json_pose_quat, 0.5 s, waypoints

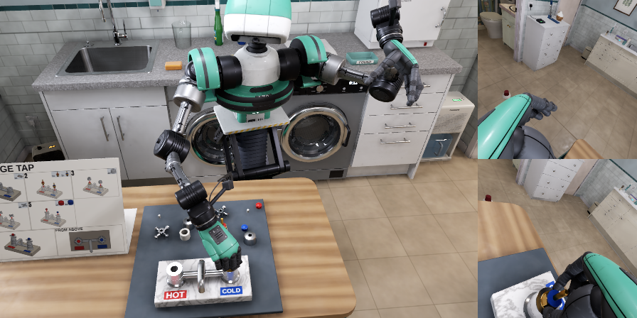R 654 -281 110, -4 7 -100, 91 42 -1, 13, tips 16 26 125, 15 65 126, 7 43 74, -10 40 66, -21 39 59. L 525 191 481, 43 -65 -63, -72 -67 19, 96, tips 15 12 123, 21 -106 124, 4 -106 125, -13 -107 122, -28 -104 102. Base. Camera 1210 -414 923, -75 22 -63, 28 96 -1
{"right": {"position": [0.654, -0.281, 0.110], "rotation": [0.036, -0.537, -0.842, -0.020], "gripper": 0.013, "thumb": [0.016, 0.026, 0.125], "index": [0.015, 0.065, 0.126], "middle": [0.007, 0.043, 0.074], "ring": [-0.010, 0.040, 0.066], "little": [-0.021, 0.039, 0.059]}, "left": {"position": [0.525, 0.191, 0.481], "rotation": [0.249, 0.842, -0.324, 0.352], "gripper": 0.096, "thumb": [0.015, 0.012, 0.123], "index": [0.021, -0.106, 0.124], "middle": [0.004, -0.106, 0.125], "ring": [-0.013, -0.107, 0.122], "little": [-0.028, -0.104, 0.102]}, "base": [0.000, 0.000, 0.000]}

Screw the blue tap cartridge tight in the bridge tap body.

{"right": {"position": [0.654, -0.282, 0.107], "rotation": [0.030, -0.748, -0.662, -0.028], "gripper": 0.000, "thumb": [0.019, 0.056, 0.115], "index": [0.020, 0.038, 0.115], "middle": [0.007, 0.043, 0.071], "ring": [-0.010, 0.040, 0.063], "little": [-0.020, 0.039, 0.056]}, "left": {"position": [0.525, 0.191, 0.480]}}
